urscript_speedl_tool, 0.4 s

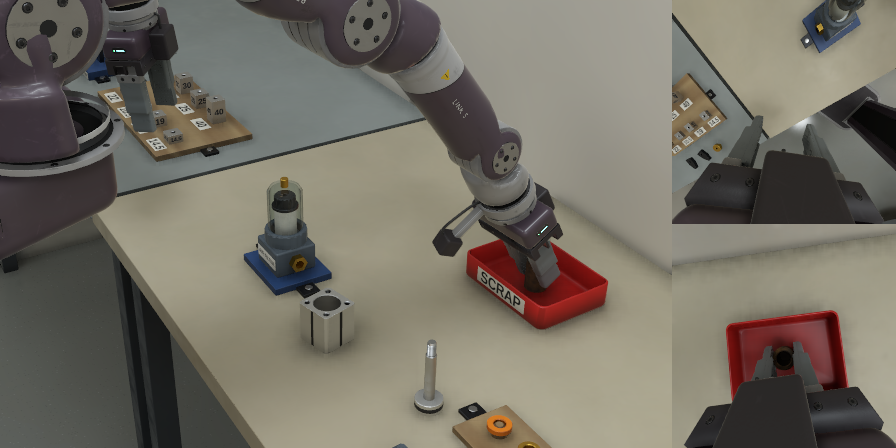R 249 704 1078, 39 88 26, 56 0 -83, 27. L -236 555 1225, 11 99 8, -27 11 -96, 58. Base. Camera 1587, 0 51 86, 100 0 0

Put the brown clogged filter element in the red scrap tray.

speedl(in_tool([0.001, 0.000, -0.003, 0.00, 0.00, 0.00]), a=5) # right
rq_move(125) # right
speedl(in_tool([0.000, 0.000, 0.000, 0.00, 0.00, 0.00]), a=5) # left
rq_move(97) # left
set_base([0.000, 0.000, 0.000])
